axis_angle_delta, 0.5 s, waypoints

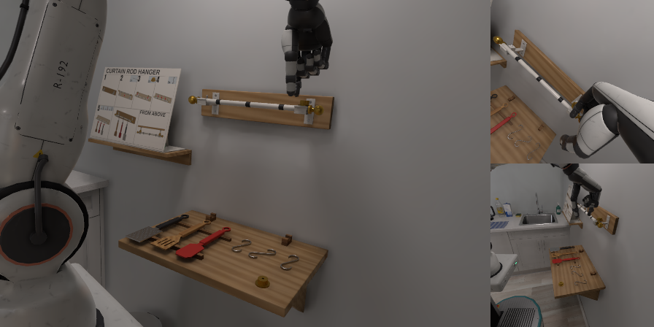R 656 19 482, 0 -1 -100, 92 39 0, 27, tips 21 32 177, 21 100 178, 9 62 105, -14 57 94, -30 55 85. Base. Camera -42 -453 448, 73 65 -20, 67 -74 7

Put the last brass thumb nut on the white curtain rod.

position: -7.0 -2.3 -17.9; rotation: 0.01 -0.04 1.00 4.4; gripper: 2.8; thumb: 0.0 0.0 0.0; index: -0.1 0.0 0.0; middle: 0.0 -0.1 -0.1; ring: 0.0 0.0 0.0; little: 0.0 0.0 0.0
base: 0.0 0.0 0.0
